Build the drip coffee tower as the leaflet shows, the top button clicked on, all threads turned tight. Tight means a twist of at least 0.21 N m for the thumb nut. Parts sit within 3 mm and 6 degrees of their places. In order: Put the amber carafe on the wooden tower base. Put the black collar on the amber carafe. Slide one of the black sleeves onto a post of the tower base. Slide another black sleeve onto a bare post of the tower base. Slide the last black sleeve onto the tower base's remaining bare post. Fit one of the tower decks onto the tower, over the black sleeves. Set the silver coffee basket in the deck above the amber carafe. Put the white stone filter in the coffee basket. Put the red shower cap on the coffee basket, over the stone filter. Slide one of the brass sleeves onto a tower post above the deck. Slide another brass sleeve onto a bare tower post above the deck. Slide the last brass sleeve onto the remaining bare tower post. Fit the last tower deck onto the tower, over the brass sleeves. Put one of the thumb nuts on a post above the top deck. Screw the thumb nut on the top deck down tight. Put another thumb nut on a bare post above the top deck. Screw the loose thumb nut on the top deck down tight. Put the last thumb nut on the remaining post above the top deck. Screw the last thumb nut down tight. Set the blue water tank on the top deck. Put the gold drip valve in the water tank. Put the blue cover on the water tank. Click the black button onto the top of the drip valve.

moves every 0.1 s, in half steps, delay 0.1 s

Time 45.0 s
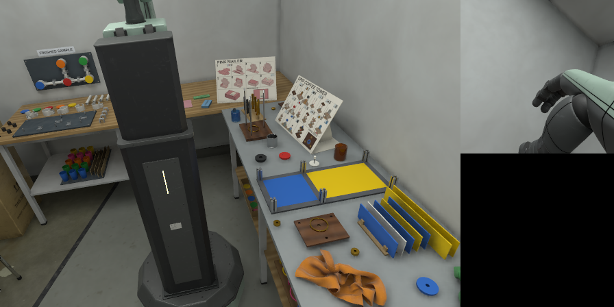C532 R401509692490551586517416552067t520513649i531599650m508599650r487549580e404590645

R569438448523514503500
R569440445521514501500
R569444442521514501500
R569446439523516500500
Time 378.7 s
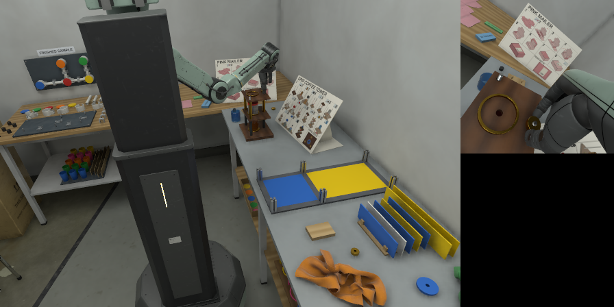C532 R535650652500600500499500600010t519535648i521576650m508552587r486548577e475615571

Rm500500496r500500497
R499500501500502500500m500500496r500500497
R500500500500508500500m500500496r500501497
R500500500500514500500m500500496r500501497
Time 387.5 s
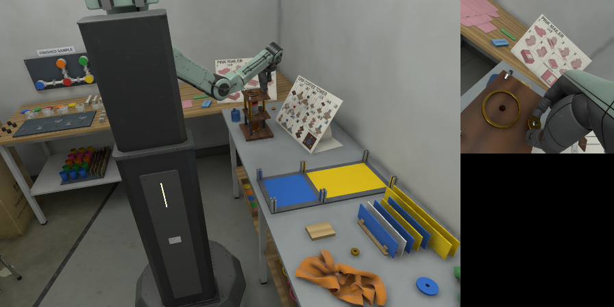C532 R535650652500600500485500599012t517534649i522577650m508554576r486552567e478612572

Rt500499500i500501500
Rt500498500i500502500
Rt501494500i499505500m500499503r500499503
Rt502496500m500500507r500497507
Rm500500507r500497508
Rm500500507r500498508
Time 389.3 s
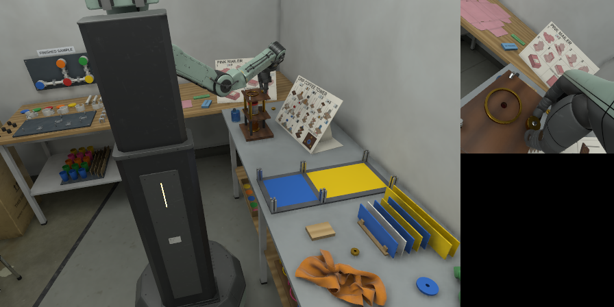C532 R535650652500600500474500596011t519534649i521577650m508552589r486548580e481609573

Rt500502499i500496499
Rt501512497i501488496m500500498r500500498
Rt502521494i503480493m500500496r500500496
Rt503524493i504478492
Ri504478492m500500496r500500496
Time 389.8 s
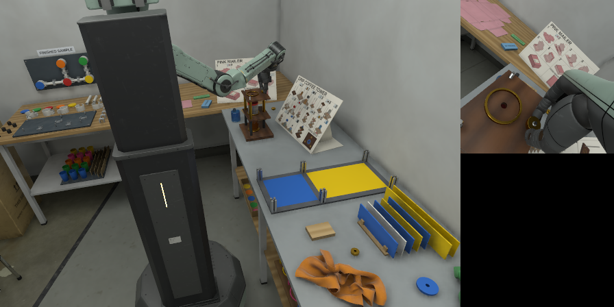C532 R535650652500600500474500596009t520536648i521575650m508552586r486548576e481609573

Ri504477492m500500496r500500497
Rm500500496r500500497
R499500501500504500500m500500496r500501497
R499500501500512500500
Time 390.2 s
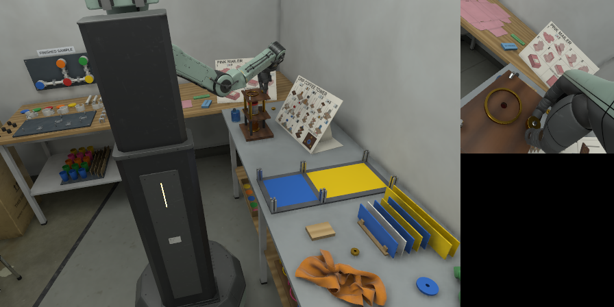C532 R535650652500600500475500597009t520536648i521575650m508552581r486549572e480609573

R499500499500516500500t502524492m500500496r500501497
R499500499500518500500
R500500500499520499500t504523493m500501497r500501497
R500500500500522500500
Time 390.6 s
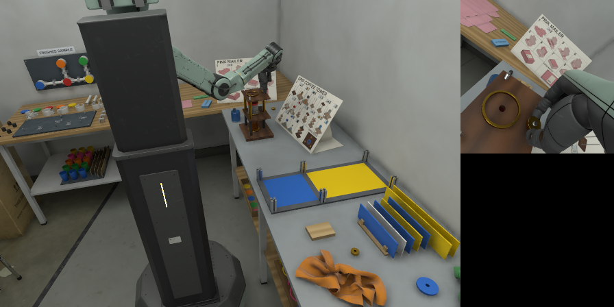C532 R535650652500600500488500599008t517536648i522575650m508553577r486550569e477613571

R500500500500522500500
R500500500500520500500t507523493i503478492m500501499r500501499
R501500499500518500500
R501500499500516500500t510523492
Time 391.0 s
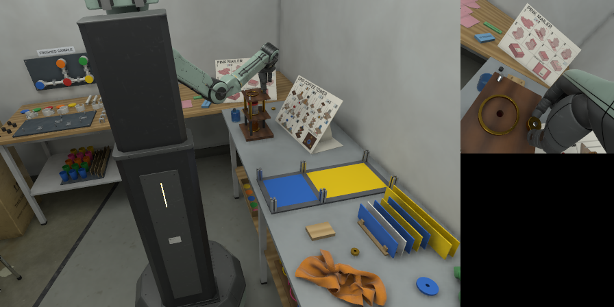C532 R535650652500600500503500600009t515536648i522574650m508554576r486551567e474617570

R501500499499514499500
R501500499499510499500
R503500500500506500500
hold
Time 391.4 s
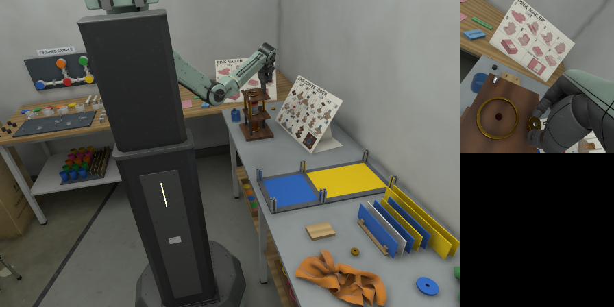C532 R535650652500600500510500599009t515536648i522574650m508554576r486551567e473618570

Rt512523493
hold
hold
Rt506513497i501488497
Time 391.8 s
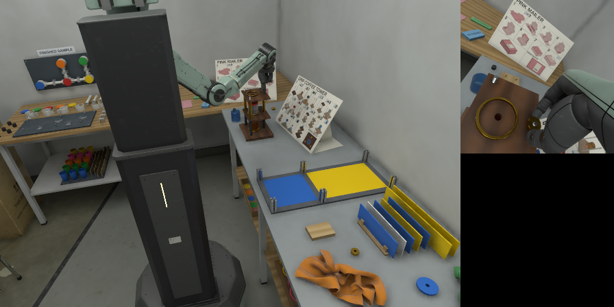C532 R535650652500600500510500599009t516536648i522575650m508554576r486551567e473618570

Rt500501500i500499500
Rt499500500i500501500
R499500499t500499500
hold
R500500500t501499500i500500499
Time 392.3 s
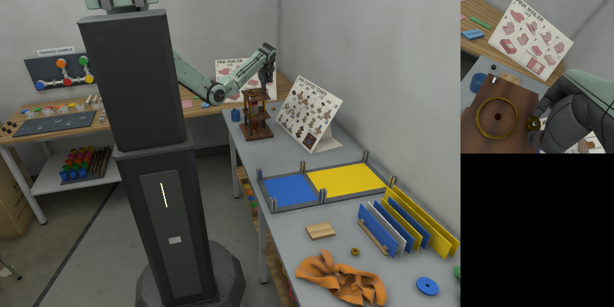C532 R535650652500600500511500599012t515534648i522577650m508554576r486551567e473618570

Rt500495499i499503499
Rt503495500i499505500m500499506r500498505
Ri498506500m500498509r500497508
Rt503499501i499503500m500499510r500497508
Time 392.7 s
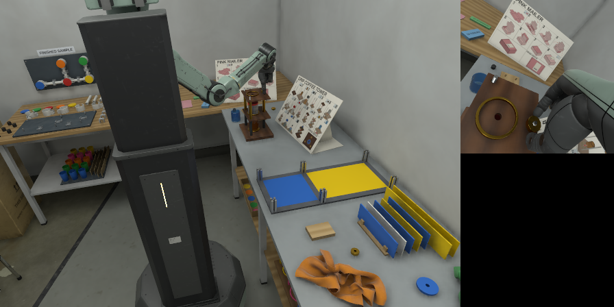C532 R535650652500600500511500599019t517530648i521582650m508553581r486549572e473618570

Rm500500503r500499507
Ri500499500m499500503
Rt501501500m499500503r500500503
Rm500499504
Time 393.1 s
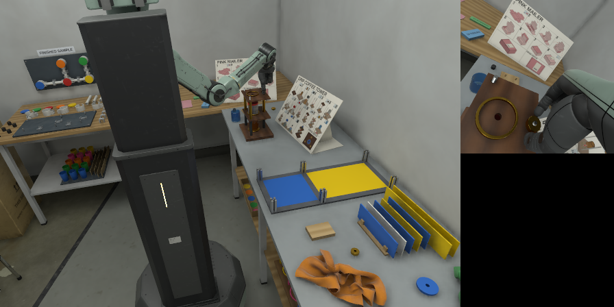C532 R535650652500600500511500599019t519530649i520583650m508552586r486548579e473618570

Rm500500503r500500501
R500500500500494500500
R499500499500480500500m500501501
R500500500500464500500
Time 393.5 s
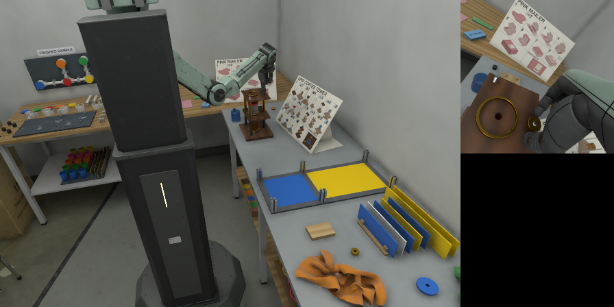C532 R535650652500600500504500600018t519530648i520583650m508552589r486548580e474617570

R500500500500456500500
R500498500500462500500
R500498500500480500500
hold
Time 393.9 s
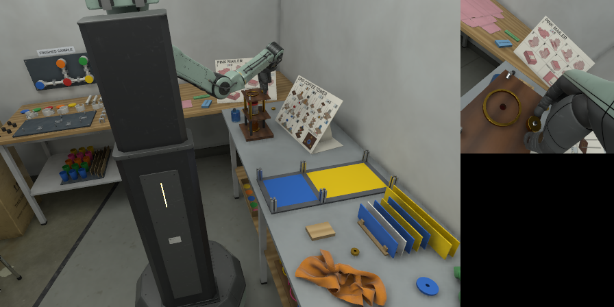C532 R535650652500600500479500598018t519530648i520583650m508552589r486548580e479610572

hold
Rt500503500i500498500
Rt500504500i500496500
Rt500504500
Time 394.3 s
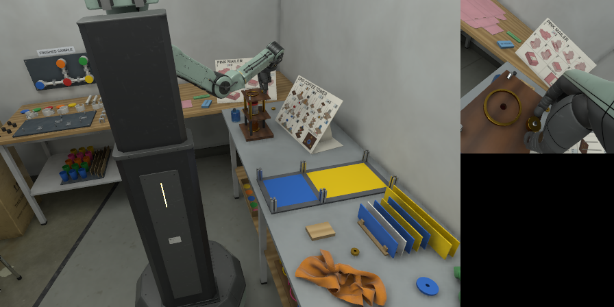C532 R535650652500600500479500598015t519532648i520581650m508552589r486548580e479610572

Rt500504500i500496500
Rt500504500i500496500
Rt500499500i500496500
Rt501500500i500501500
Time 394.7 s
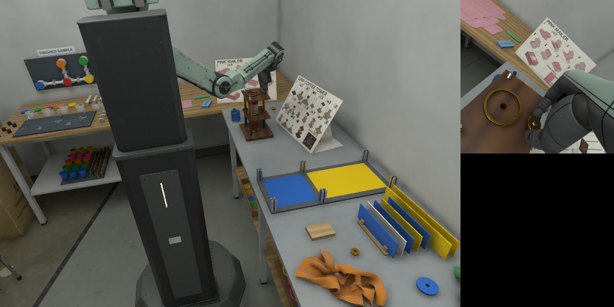C532 R535650652500600500479500598012t519534649i520577650m508552589r486548580e479610572

Rt501508498i501493498m500500499r500500499
Rt502518495i503484495m500500496r500500497
Rt502524492i504477492r500500496
Rm500500496
Rt502523493m500500496r500500497
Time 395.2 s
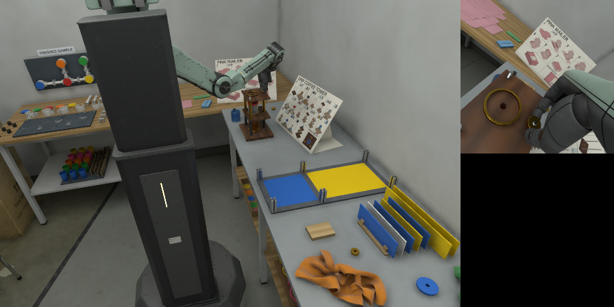C532 R535650652500600500479500598008t520537648i521576650m508553585r486548576e479610572

R499498499500502500500m500500496r500500497
R500500500500508500500m500500496r500500497
R500500500500516500500m500500496r500501497
R497500500500520500500m500500496r500501497
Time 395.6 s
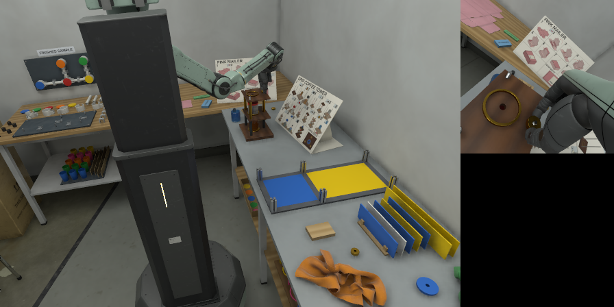C532 R535650652500600500485500599008t519537648i521576650m508553580r486548572e478612572

R500500500500522500500
R500500500500522500500t505522493m500501497r500501497
R500500500500522500500
R500500500500522500500
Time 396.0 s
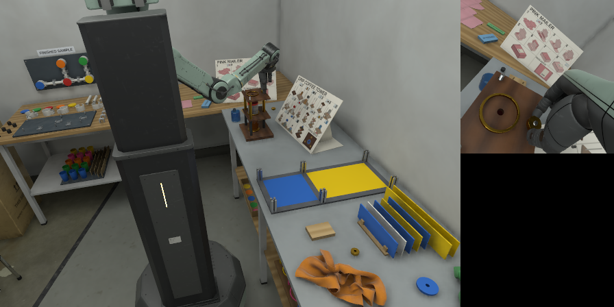C532 R535650652500600500502500600008t516537648i522575649m508554576r486550569e475616570

R500500500500522500500t508522493r500502499
R500498500500520500500
R503498500499516499500
R503500500499514499500
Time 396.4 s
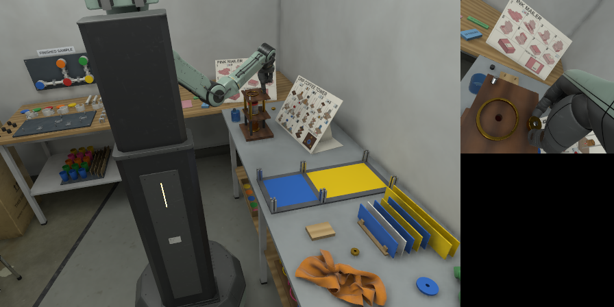C532 R535650652500600500516500599008t515537648i522575649m508554576r486552568e472619569

R501500499500510500500t511523493
hold
hold
Rt513523493
hold
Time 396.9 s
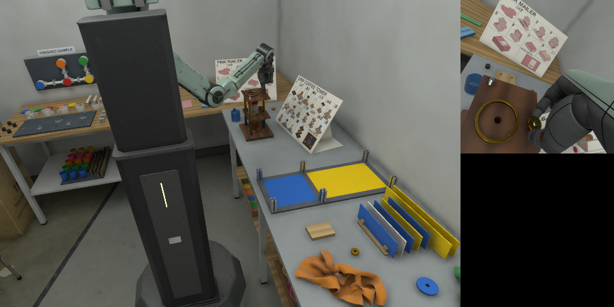C532 R535650652500600500519500598008t514537648i522575649m508554576r486552568e471619569

hold
Rt507513497i500488497
Rt500501500i500499500
Rt499500500i500501500
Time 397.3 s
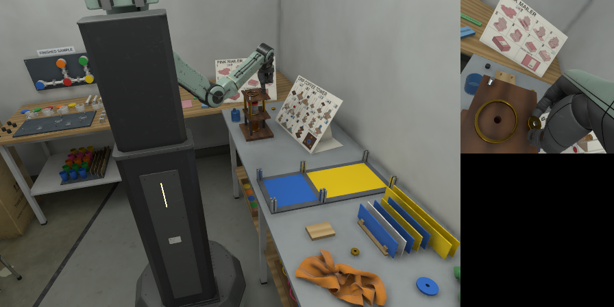C532 R535650652500600500519500598009t515537648i522576650m508554576r486552568e471619569

Rt500499500
R500500500
Rt501499500i500500499
Rt501496500i500503500
hold
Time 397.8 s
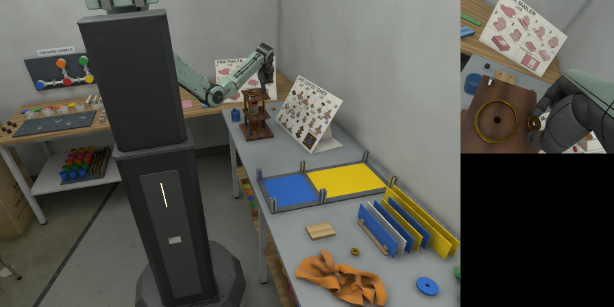C532 R535650652500600500520500598012t514535648i522578649m508554576r486552568e471619569

Ri500503500
Rt502498500i499501500m500499505r500498504
Rt503499500m500498508r500499506
Rt503499500i498501500m500498509r500499506
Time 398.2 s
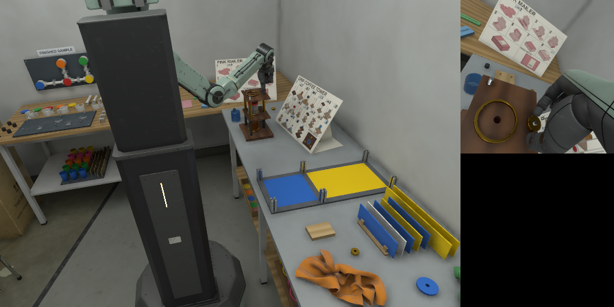C532 R535650652500600500520500598017t516531648i522581650m508553579r486551570e471619569

Rm500500507r500499506
Rt502500500m500500503r500499505
Rm500500503r500498505
R500500500500494500500m499500503r500499503
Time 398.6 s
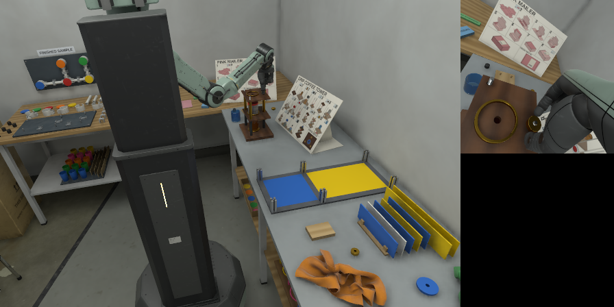C532 R535650652500600500520500598018t519530648i520582650m508552587r486549577e471619569

R500500500500478500500
R500500500500462500500m500501501
R500500500500452500500
R500500500500446500500
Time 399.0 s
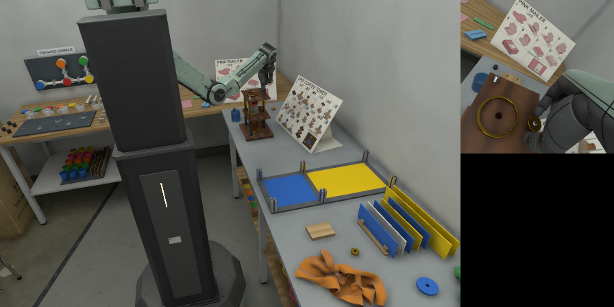C532 R535650652500600500500500600018t519530648i520582650m508552589r486548580e476614571

R500500500500448500500
R500498500500462500500
R500498500500482500500
hold
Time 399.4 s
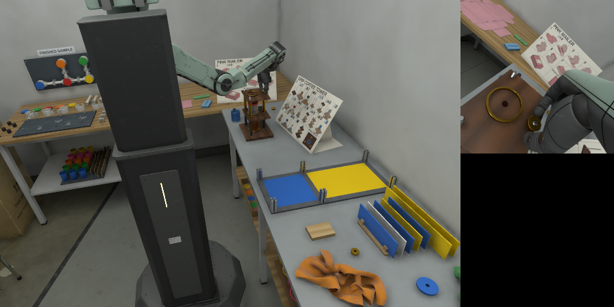C532 R535650652500600500467500594018t519530648i520582650m508552589r486548580e482607574

R499500499
Rt500502500i500498500
Rt500504500i500496500
hold
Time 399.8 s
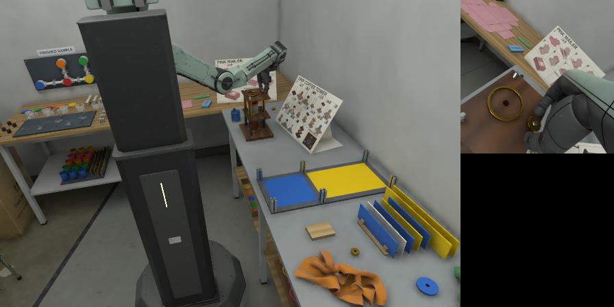C532 R535650652500600500467500594017t519531648i520582650m508552589r486548580e482607574

Rt500503500i500496500
Rt500503500i500496500
Rt500498500
Rt500502500
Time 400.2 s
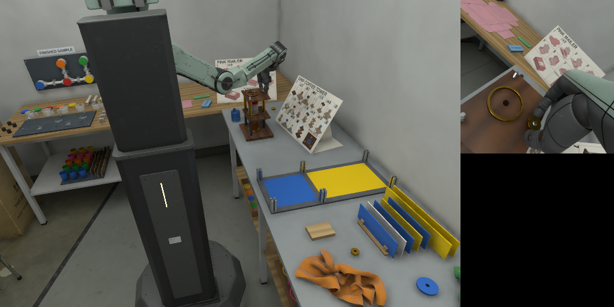C532 R535650652500600500467500594013t519533648i520578650m508552589r486548580e482607574

Rt501511497i502489497m500500498r500500498
Rt502521494i503481493m500500496r500500496
Rt502523493i504478492
Ri504478492m500500496r500500496
Rm500500496r500500497
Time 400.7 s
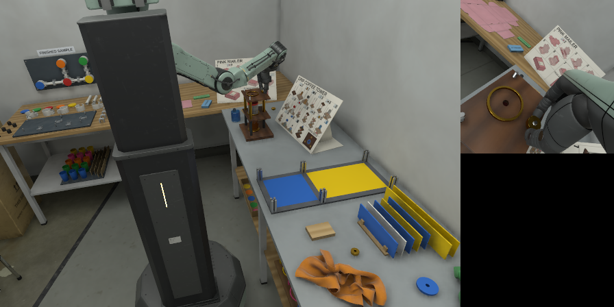C532 R535650652500600500467500594009t520536648i521576649m508552585r487548576e482607574

R499498499500504500500m500500496r500500497
R499500499500510500500m500500496r500501497
R499500499500518500500
R499498499500524500500t502522493m500500496r500501497
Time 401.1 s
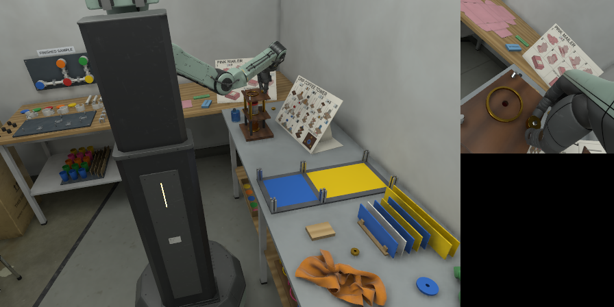C532 R535650652500600500472500596009t519536648i521576649m508553580r486549572e480609573

R500498500500526500500
R500498500500526500500m500501497r500501497
R500500500500526500500
R500498500500526500500t507522493m500501499r500501498
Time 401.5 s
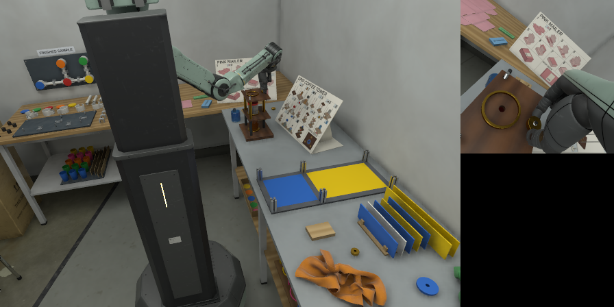C532 R535650652500600500492500600008t516537648i522575649m508553577r486550569e476614571

R501498499500526500500
R501498499501524499500
R500500500501520499500t510522493i502480493r500501500
R500498500500516500500
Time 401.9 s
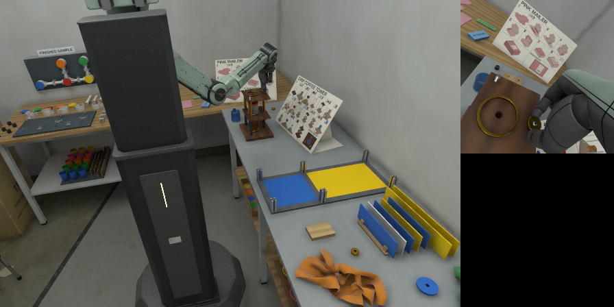C532 R535650652500600500510500599008t515537648i522575649m508554576r486551567e472618569

R500498500500510500500
hold
Rt512523493
hold
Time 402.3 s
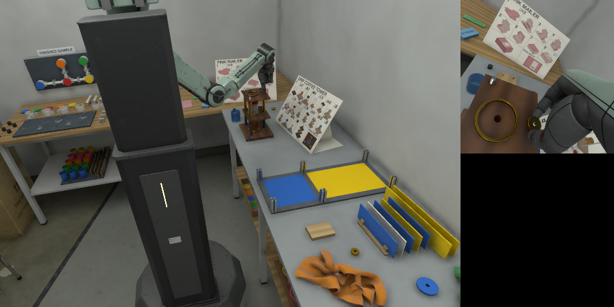C532 R535650652500600500515500599009t515536648i522575649m508554576r486552567e472619569

hold
Rt507513497i501489497
Rt500501500i500499500
Rt500499500i500501500
hold
Rt501500500i500500499
Rt501499500i500501500
R499500499t501497500i500503500
Rt501497500
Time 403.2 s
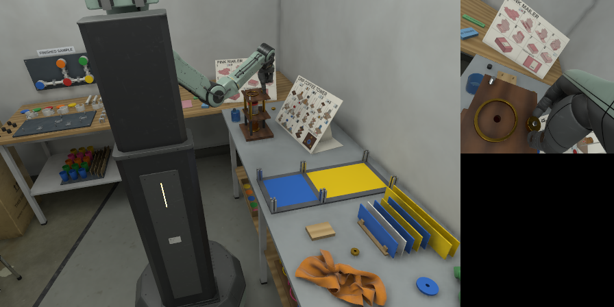C532 R535650652500600500516500599013t514534648i522578649m508554576r486552567e472619569

hold
Rt502498500i499501500m500499505r500498505
Rt503499500i499501500m500500507r500497508
Ri499502501m500500507r500497508
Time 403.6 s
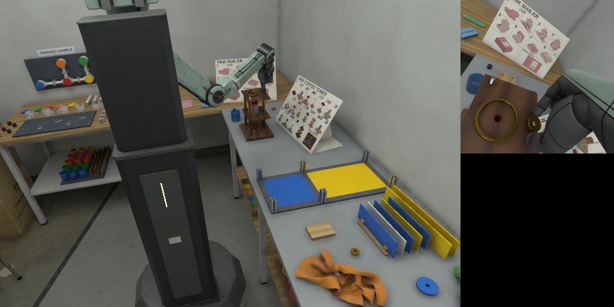C532 R535650652500600500516500599017t516531648i521580649m508553579r487550570e471619569

R500500500t502499501m499500507r500499506
Rt502500500m499499506r500500504
Rr500500503
R500494500t501500500r500500502
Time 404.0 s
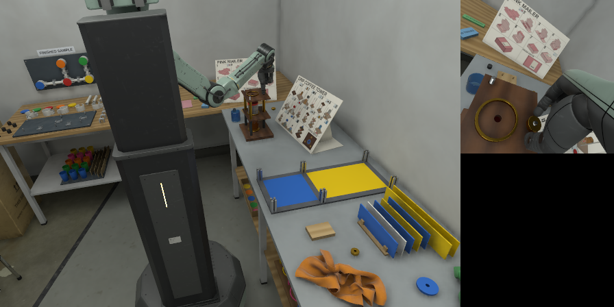C532 R535650652500600500516500599018t519530648i521582650m508552587r486549578e472619569

R500482500m500500502
R500468500
R499454499
R500450500
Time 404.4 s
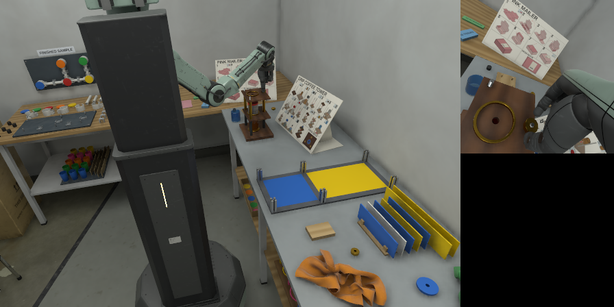C532 R535645652500600500516500599018t519530649i521582650m508552589r486548579e473618570

R500460500
R500476500
hold
R500498500
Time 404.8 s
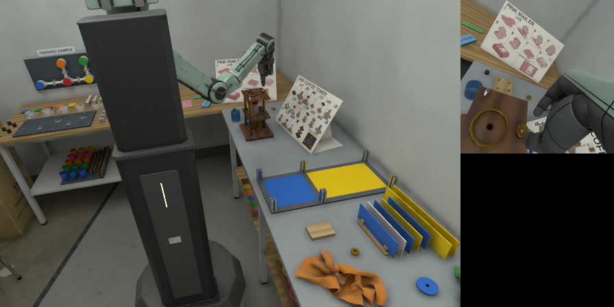C532 R535638652500600500516500599018t519530649i521582650m508552589r486548579e474616571

hold
hold
B499500500
B495500500
B488500499
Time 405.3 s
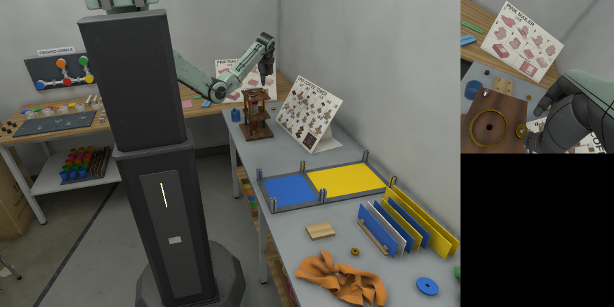C532 R535638651500600500516500599018t519530649i521582650m508552589r486548579e474616571

B481500499
B475500499
B469500500
B463500500
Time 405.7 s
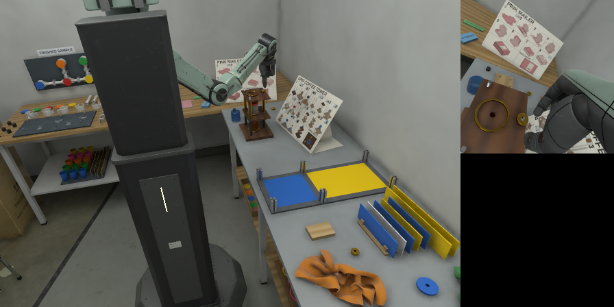C532 R537638642500600500516500599018t519530649i521582650m508552590r486548579e477616560

B458500499
B453500499
B449500499
B445500499
